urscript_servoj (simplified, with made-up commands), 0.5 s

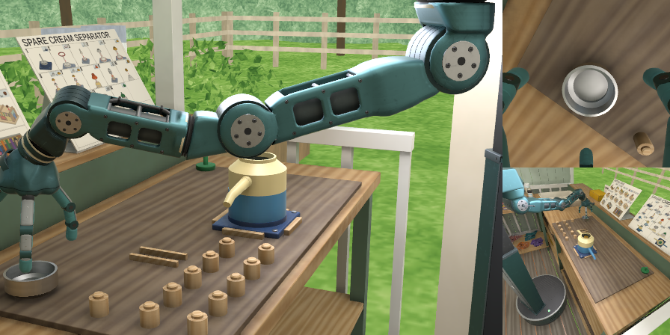R joints 1 67 37 -18 -60 -155, 760 -47 99, 11 -5 -99, -91 39 -12, 140, tips 0 -79 153, 68 39 153, -67 39 153. Torso joints 601. Base. Camera 546 991 491, -14 -96 -26, -99 15 0
servoj([0.0158, 1.1634, 0.6444, -0.3203, -1.0513, -2.7088])
rq_move(13)
set_thumb([0.000, -0.079, 0.153])
set_index([0.068, 0.039, 0.153])
set_middle([-0.067, 0.039, 0.153])
set_torso([0.601])
set_base([0.000, 0.000, 0.0000])

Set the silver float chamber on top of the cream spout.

servoj([0.0157, 1.1684, 0.6416, -0.3199, -1.0545, -2.7097])
set_index([0.067, 0.039, 0.153])
set_torso([0.594])
